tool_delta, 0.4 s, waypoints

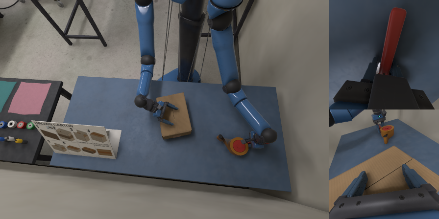R -2 945 301, 82 51 -25, -29 0 -96, 94. L 469 1050 152, 0 100 0, -1 0 -100, 37. Base. Camera 1067, -6 94 34, 100 6 0

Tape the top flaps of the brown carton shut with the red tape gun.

R492500504500498501500 L500501499500500500464 B500500500
